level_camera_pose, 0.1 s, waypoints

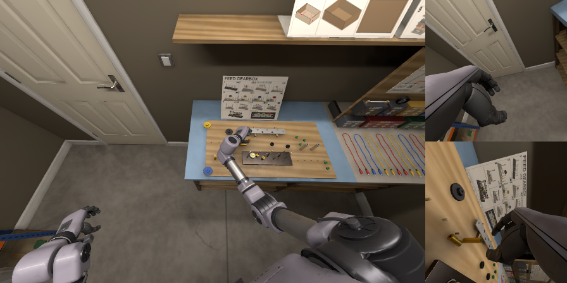R 208 746 425, 68 73 7, 6 -16 99, 18, tips 15 23 125, 22 70 126, 5 44 75, -11 40 66, -27 37 60. L -477 665 -10, 0 100 0, 49 0 -87, 44, tips 15 -18 124, 23 -76 126, 5 -76 125, -13 -76 122, -34 -77 109. Base. Head -29 62. Camera 871, 0 88 47, 100 0 0
R552686356568573507506484599018t500500500i500500500m500500500r500500500l500500500 L381666247500600500549500413044t500500500i500500500m500500500r500500500l500500500 B500500500 E500500

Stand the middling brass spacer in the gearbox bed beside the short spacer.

R553692356567574507506485599019m500499499r500499500l500500499 L381666248500600500549500413044t500501500 E500499
